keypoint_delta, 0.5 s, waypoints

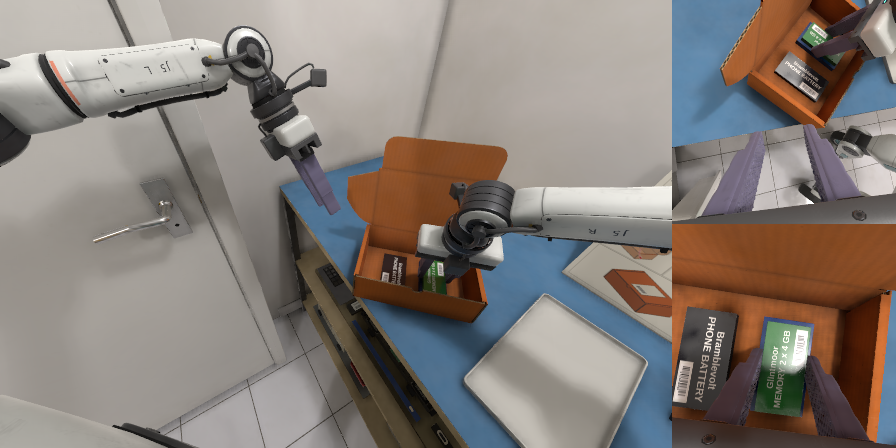R 222 449 333, 8 95 30, 97 0 -26, 47. L -18 289 386, 41 91 -8, 44 -28 -85, 44. Base. Camera 1332, 0 67 75, 100 0 0

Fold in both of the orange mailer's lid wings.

R500495500489500503511500497 L500501503500501499502500501 B500500500
